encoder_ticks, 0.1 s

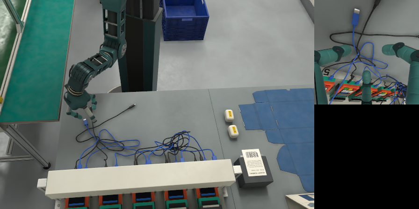R joints 0 3 116 -20 -97 -123, 423 1 110, 4 27 -96, -51 84 21, 64, tips 0 -40 147, 35 20 147, -35 20 147. Torso joints 735. Base. Camera 838 427 1086, -50 -15 -85, -35 94 4
2051,2082,3369,1826,949,646,64,0,-40,147,35,20,147,-35,20,147,735,0,0,2048

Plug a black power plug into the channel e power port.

2021,2086,3345,1790,955,572,64,0,-40,147,35,20,147,-35,20,147,735,0,0,2048
